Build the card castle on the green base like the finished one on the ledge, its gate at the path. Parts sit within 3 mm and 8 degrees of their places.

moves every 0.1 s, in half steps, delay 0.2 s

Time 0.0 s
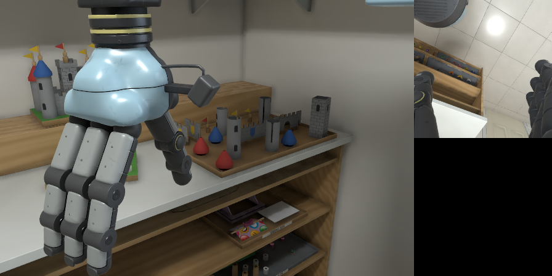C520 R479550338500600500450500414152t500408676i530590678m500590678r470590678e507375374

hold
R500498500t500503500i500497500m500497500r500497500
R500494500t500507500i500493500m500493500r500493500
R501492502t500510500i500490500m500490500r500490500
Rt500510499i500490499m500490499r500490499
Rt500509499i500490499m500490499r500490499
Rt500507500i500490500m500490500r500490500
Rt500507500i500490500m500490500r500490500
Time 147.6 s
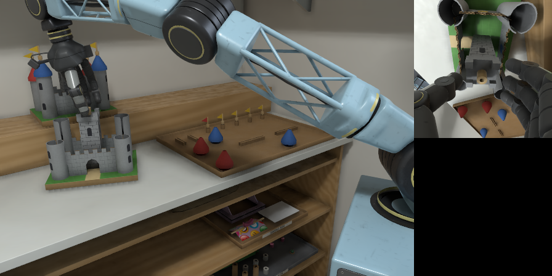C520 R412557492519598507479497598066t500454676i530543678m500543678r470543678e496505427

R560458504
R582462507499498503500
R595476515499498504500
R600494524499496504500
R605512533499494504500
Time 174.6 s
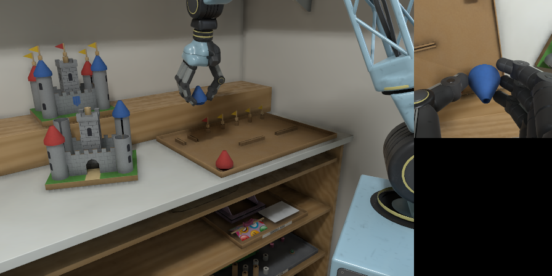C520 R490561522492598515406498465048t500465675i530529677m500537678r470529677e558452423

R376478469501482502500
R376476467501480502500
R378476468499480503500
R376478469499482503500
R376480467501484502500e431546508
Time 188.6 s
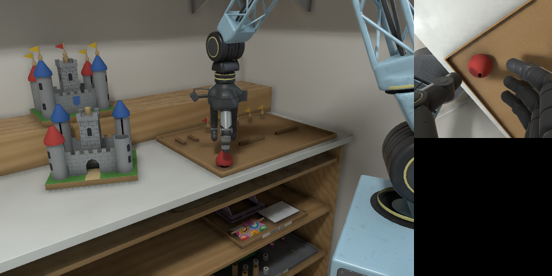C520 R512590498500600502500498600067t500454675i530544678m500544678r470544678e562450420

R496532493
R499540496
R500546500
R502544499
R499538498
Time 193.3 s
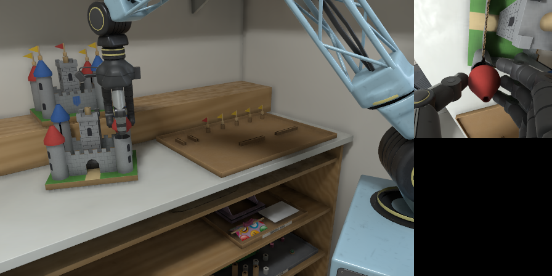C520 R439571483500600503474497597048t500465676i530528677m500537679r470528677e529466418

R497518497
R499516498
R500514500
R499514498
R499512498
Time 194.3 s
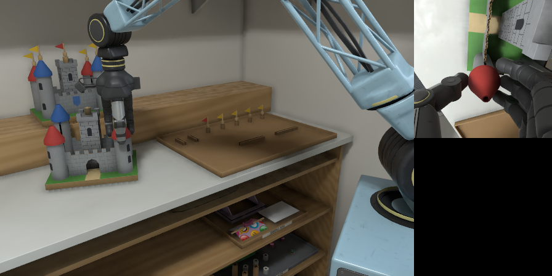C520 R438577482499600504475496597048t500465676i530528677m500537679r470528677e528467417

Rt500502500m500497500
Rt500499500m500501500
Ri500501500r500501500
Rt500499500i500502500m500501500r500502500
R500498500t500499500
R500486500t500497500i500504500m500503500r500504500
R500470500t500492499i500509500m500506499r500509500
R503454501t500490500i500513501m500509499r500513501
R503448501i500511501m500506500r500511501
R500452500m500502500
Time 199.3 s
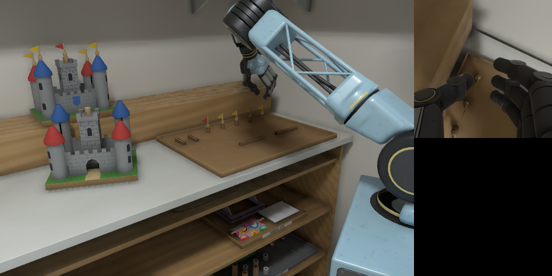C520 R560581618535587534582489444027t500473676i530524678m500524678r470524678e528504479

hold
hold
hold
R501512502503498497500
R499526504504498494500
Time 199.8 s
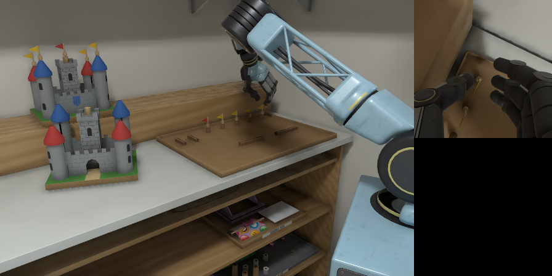C520 R560586619535587535583489445027t500473676i530524678m500524678r470524678e527506480

R499538503504498494500
R501542502
R502544499
R500544500
R500536500
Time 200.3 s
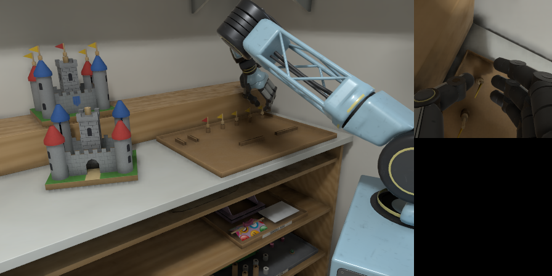C520 R560593619537585538583488445027t500473676i530524678m500524678r470524678e524510480

R500526500
R499516498
hold
hold
hold
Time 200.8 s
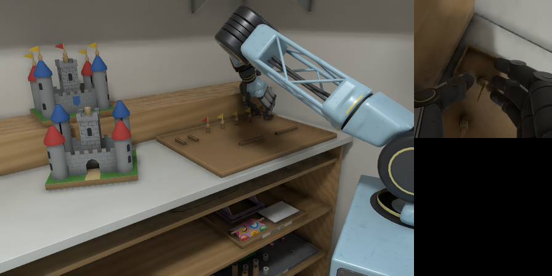C520 R560601619537585538583488445027t500473676i530524678m500524678r470524678e523514481

Rt500502500i500499500m500498500r500499500
Rt500506500i500496500m500495500r500496500
Ri500492500m500495500r500492500
Rt500505500i500490501m500495500r500491501
Rt500505500i500496500m500495500r500496500
Rt500505500i500496500m500495500r500496500
Rt500504499i500499499m500498499r500498499
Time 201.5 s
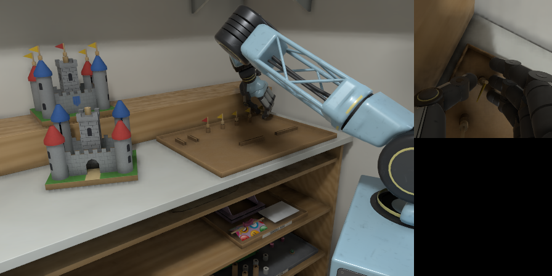C520 R560601619537585538583488445014t500480676i530516678m500517678r470516678e523513481

Rt500501500i500499500m500499500r500499500
Rt500502499m500498499
Rt500505498i500498499m500496499r500498499
Rt500507497i500497499m500495498r500497499
Ri500497499r500497499
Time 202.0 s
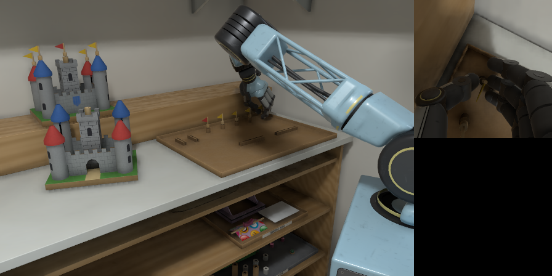C520 R560601619537585538583488445010t500483676i530515678m500516678r470515678e523513481

R500496500m500494498
R500484500
R500472500
R500462500
R499458498
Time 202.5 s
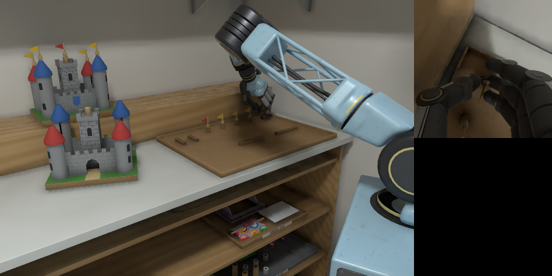C520 R560599619537585538583488445008t500484675i530512677m500516678r470512677e523513481

R489444491501498502500
R474432479501496504500
R451422459504484505500
R433424442503474503500
R418430430503466501500
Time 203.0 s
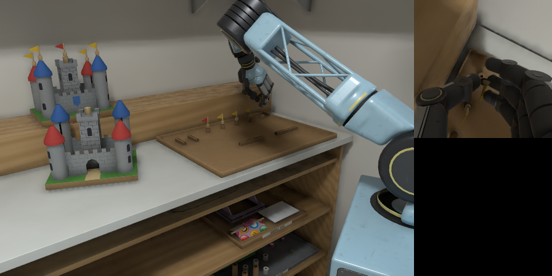C520 R554583615533585541586491450008t500485675i530512677m500516678r470512677e524502473

R411442426500464500500
R408450425499460498500
R408452423499458498500
R408452423500456500500
R408452423500454500500
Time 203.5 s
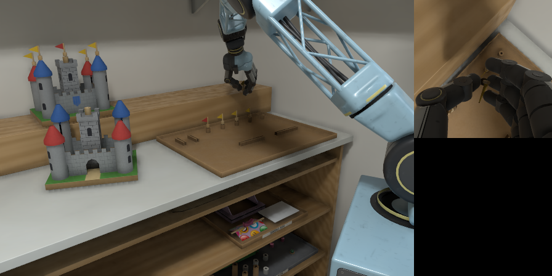C520 R531568596518584551598491481008t500485675i530512677m500516678r470512677e526481449

R406454423500452500500
R406454425500450500500
R406454425500448500500
R406454425500448500500
R405456426500446500500
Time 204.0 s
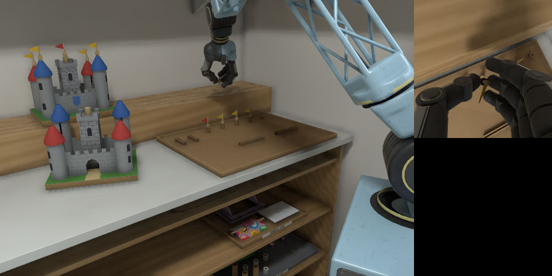C520 R507556577495584554596490525008t500485675i530512677m500516678r470512677e539463432

R405460428500446500500
R404462430500444500500
R399468430500444500500
R398474430500444500500
R398476430500444500500t500504499m500492498
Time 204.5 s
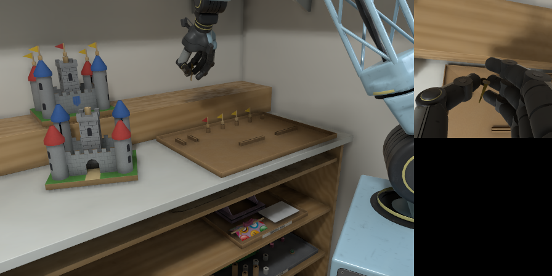C520 R481546558471584547573488567008t500485675i530512677m500516678r470512677e553455427

R394482433499444498500
R392484434499444498500
R391490434498446501500
R391492434498446501500
R391494436500448500500e463524529
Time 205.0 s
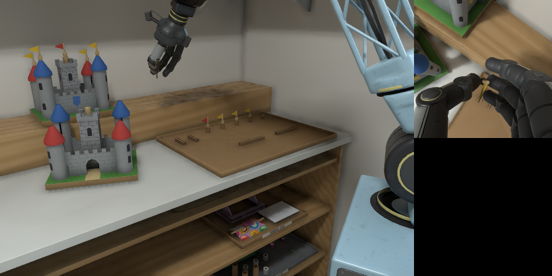C520 R453541539454584528532487594008t500484675i530512677m500515678r470512677e554455431

R389496437499448498500
R387498436500450500500
R388498440500452500500
R387500438500454500500
R385502438500456500500
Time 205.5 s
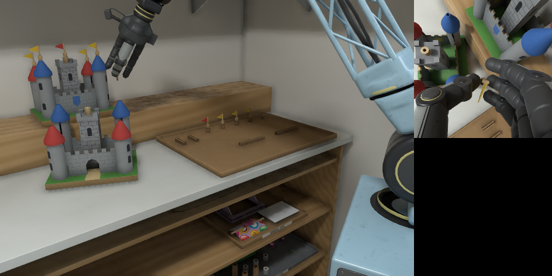C520 R427539523448585508492486599008t500484675i530512677m500515679r470512677e545461437

R386506440500460500500
R389510443497462499500
R402522450497466497500
R421534463496472495500
R453540477497482497500
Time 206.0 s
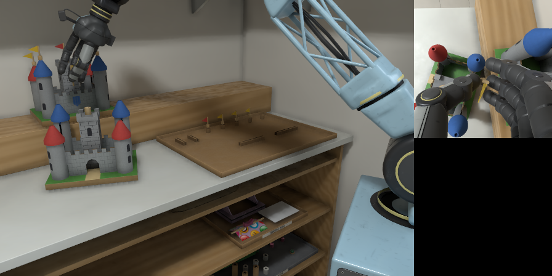C520 R398540507450586489456486589008t500484675i530512677m500515679r470512677e527477445

R477538488498490501500
R495524497499496503500
hold
hold
hold
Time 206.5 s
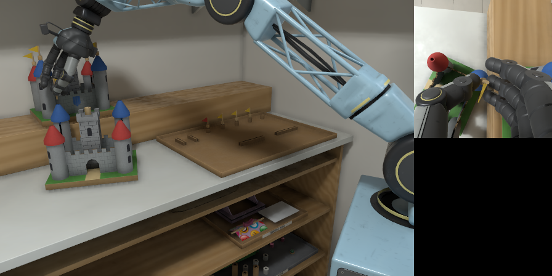C520 R389548503454587481445489583008t500484675i530512677m500515679r470512677e517490451

R502508499503504501500
R502518499505506503500
R501520497503506503500
R502518499
R501518502
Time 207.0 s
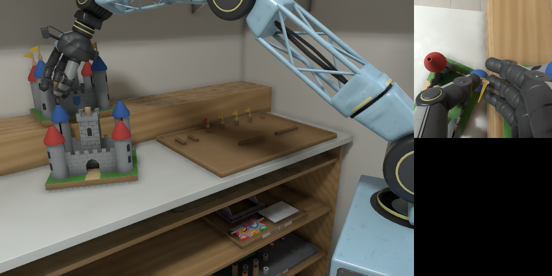C520 R389551503452586484448486584008t500484675i530512677m500515679r470512677e518488449

R500516500502500499500
R499516498i500499500m500492497r500499500
R499516498
R500510500
hold
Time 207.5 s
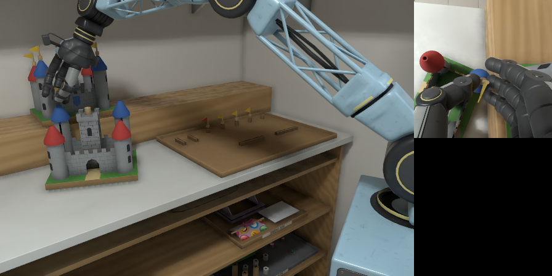C520 R389555502452586485448486584008t500484675i530511677m500515678r470512677e518487448

hold
Rt500503499m500494498
Rt500501500m500498499
Rt500499500m500501500
Ri500501500r500501500
Rt500499500i500502500m500501500r500502500
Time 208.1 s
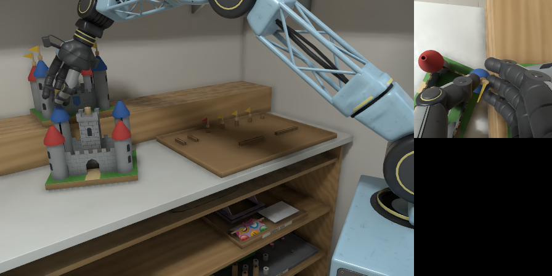C520 R389556502452586485448486584010t500483676i530511677m500516679r470511677e518487448

R501498502t500499500
R501480502t500497500i500504500m500503500r500504500
R500458500t500493500i500508501m500506500r500508501
R502438499t500492500i500510501m500507500r500510501
R504430499t500494500i500508501
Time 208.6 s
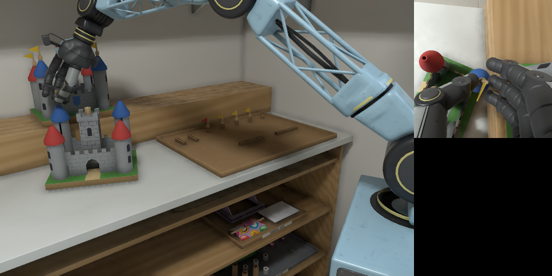C520 R389552503452586485448486585016t500480676i530515677m500520679r470516677e518487448

R514430504500508500500m500502499r500505500
R530434509500516500500e522464476
R563444520500524500500i500501500r500501500e543436459
R592458531500530500500e566420451
R613472539500538500500
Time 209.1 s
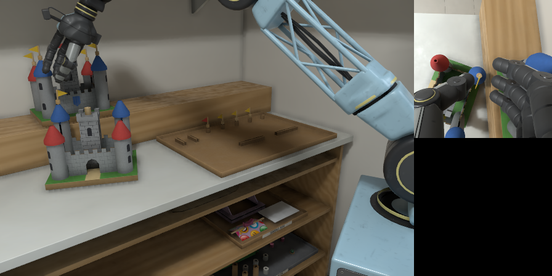C520 R395536505451587490457486589026t500474676i530523678m500524678r470524678e523479444

R621482543499544498500
R620492547499548496500
R618498552501550496500
R614504560501552496500
R609506564501554496500
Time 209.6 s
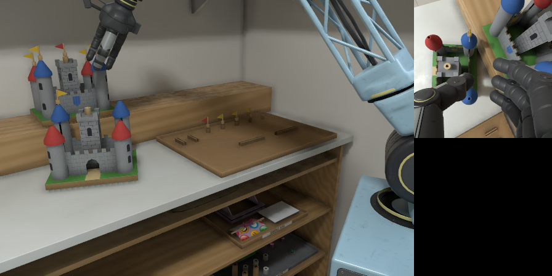C520 R426532517451587509495486599027t500474676i530524678m500524678r470524678e544460431

R605510571499556496500
R602512576499560496500
R599516579499560496500
R597518578499560496500
R597522578499562496500
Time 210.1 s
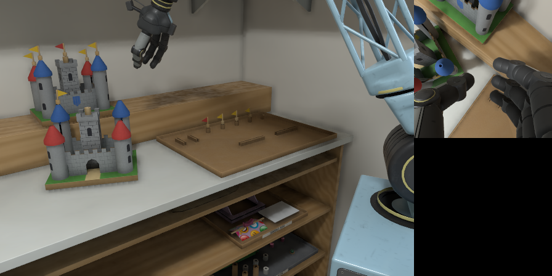C520 R454534536463588530544488589027t500474676i530524678m500524678r470524678e551455425

R597524580499562496500
R597528578499562496500e458520499
R596532576499562496500
R594536575499562496500
R596538576499560496500
